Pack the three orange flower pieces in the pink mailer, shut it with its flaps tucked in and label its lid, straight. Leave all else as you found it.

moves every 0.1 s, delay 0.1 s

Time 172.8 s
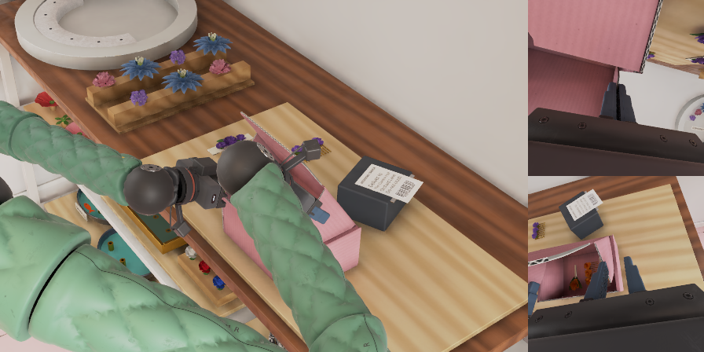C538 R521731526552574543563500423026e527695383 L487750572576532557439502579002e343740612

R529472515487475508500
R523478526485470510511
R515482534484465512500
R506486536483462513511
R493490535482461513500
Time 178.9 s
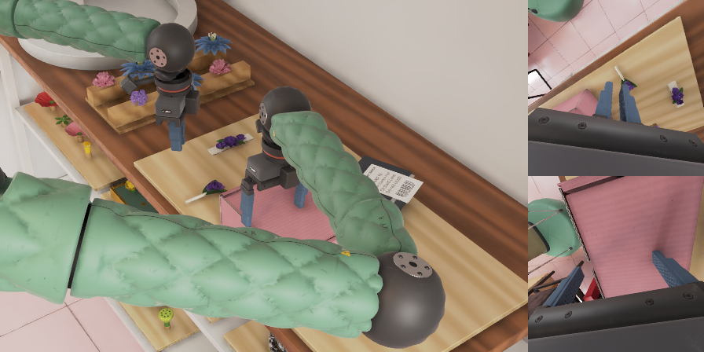C538 R500756552491599494581511558109e536689433 L453745590500600500517500599012e338693641

R518468504500508504500 L559500478494501495500
R530482508500514507487e502493503 L558500479494500495495
R542494512500520509500e500500504 L553500481494500495500e545508485
R549502515500523511489 L545499485495501496500e539506486
R552507516499525511500 L534498488496501496500
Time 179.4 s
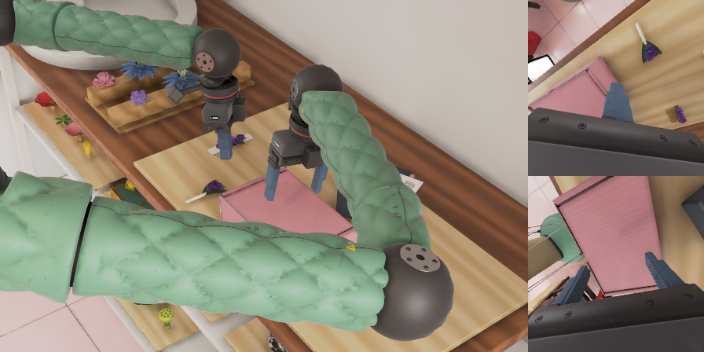C538 R511746555481598496589519542088e537685432 L480746582506599490518509598000e359698635

R554506517500525511488 L524499491
R553506518500525511500 L512499495499500498500
R553506518500525511488 L504498498
R554506519500526511500
R553506518500525510488
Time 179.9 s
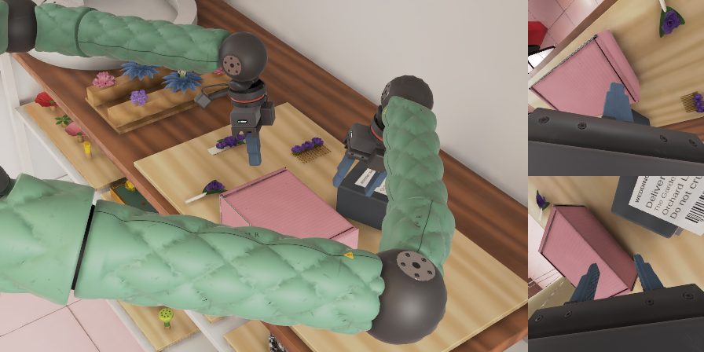C538 R540750564461592508592539500053e536689436 L492746578510599486519512597000e368700631

R551506517500524510500 L499499500
R550505517500523509493
R540505514500519507500
R532503511500515506500
R521502507500510504500
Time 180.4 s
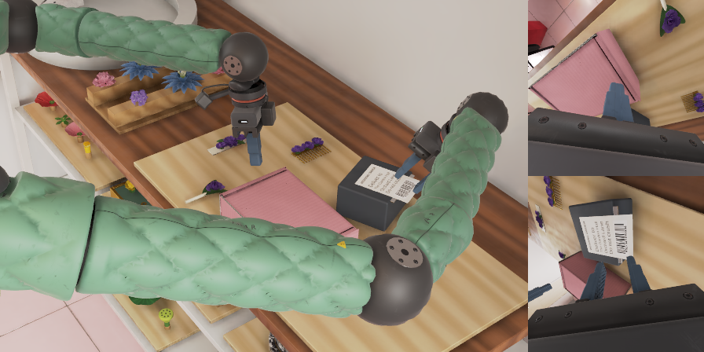C538 R566753573452584525576555465034e533692446 L492746578510599486519512597000e368700631

R511500505500506502500
R504499502500503500500
hold
hold
hold
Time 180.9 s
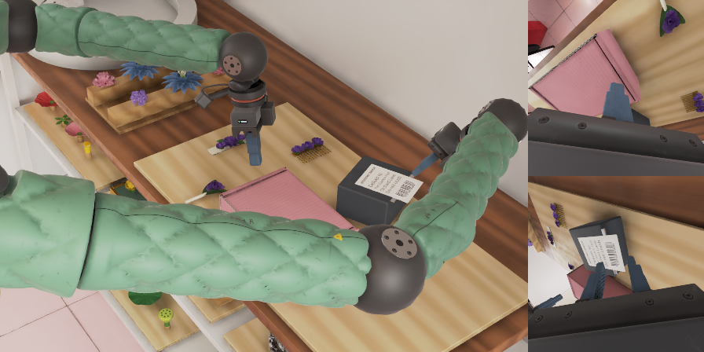C538 R572754575451582530570558457034e532693451 L492746578510599486519512597000e368700631

R492507503
R486516506
R483520507
R485516507
R487509507
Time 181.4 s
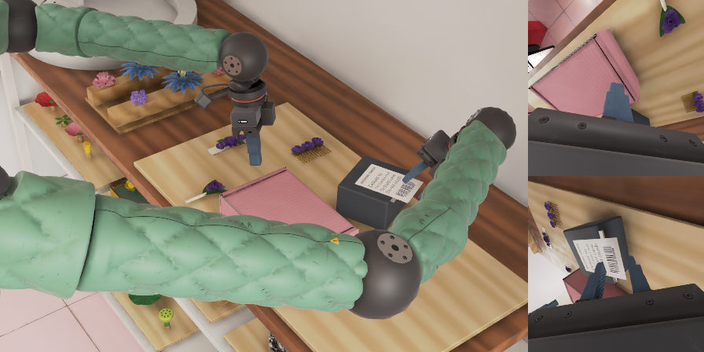C538 R568761578451582530570557458034e531696451 L492746578510599486519512597000e368700631

R490502505499500500493
R495495502
R499492500500500499484
R499491499
R498491500500500500494
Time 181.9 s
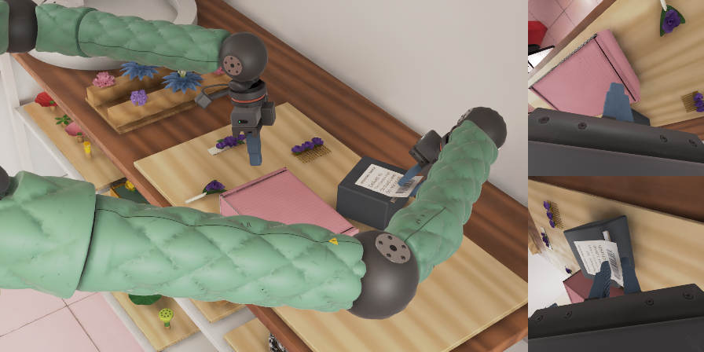C538 R565761579451582530570557457018e531697452 L492746578510599486519512597000e368700631

R496490501
R494491502500500500488
R495493502
R499497500
R499497500
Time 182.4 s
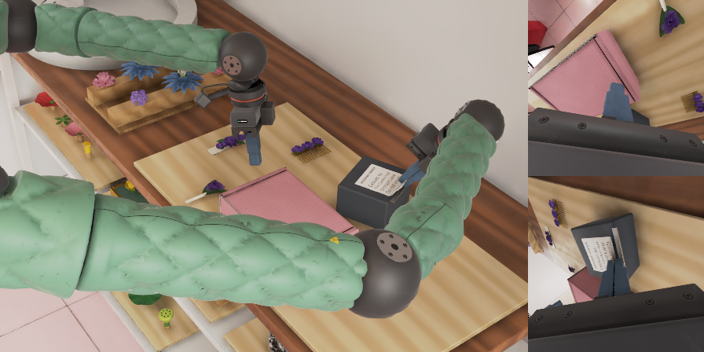C538 R564758580451582530570557457000e531696451 L492746578510599486519512597000e368700631

hold
hold
hold
R499481500
R499465500
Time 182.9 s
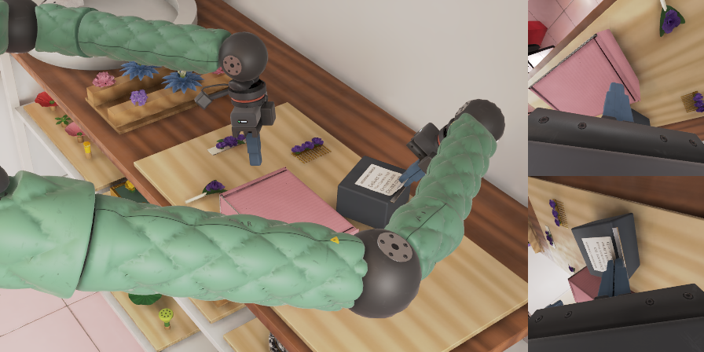C538 R564758580451582530570557457000e531696451 L492746578510599486519512597000e368700631

R499454499
R497456499
R494459498500501500500
R487465497500502500500
R476476493500504500500
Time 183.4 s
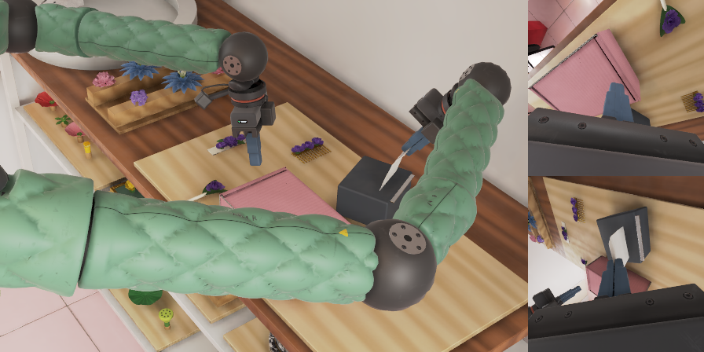C538 R563737579452582530570557457000e534688448 L492746578510599486519512597000e368700631

R466484489500506500500
R455492484501509500500
R449496482501510499500
R447499481501510499500
R447499483501510500500
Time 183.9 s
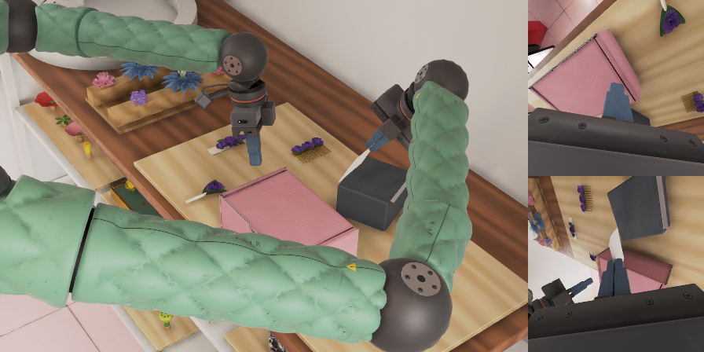C538 R543732572458583537564556448000e536688430 L492746578510599486519512597000e368700631

R447501483500510500500e498503474
R448500483500510500500e498501476
R450499483501510500500
R451500482501510500500
R460499486501508500500
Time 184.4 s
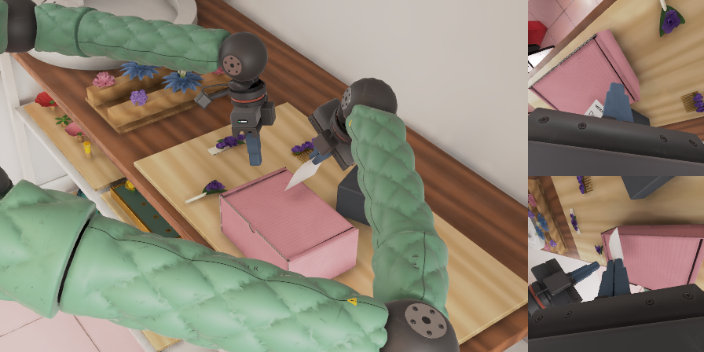C538 R517733563466582545554557438000e536688412 L492746578510599486519512597000e368700631

R468499489500506500500
R479499493500503500500
R487499496500502500500
R493499498
hold
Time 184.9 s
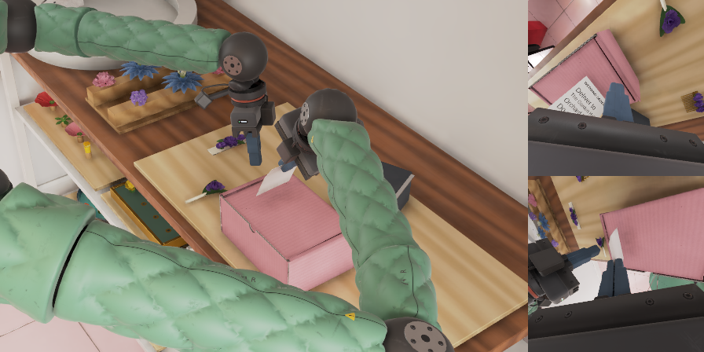C538 R505733559470582549548557434000e535689406 L492746578510599486519512597000e368700631

hold
hold
R498504500
R499509500
R502512495
R507512488
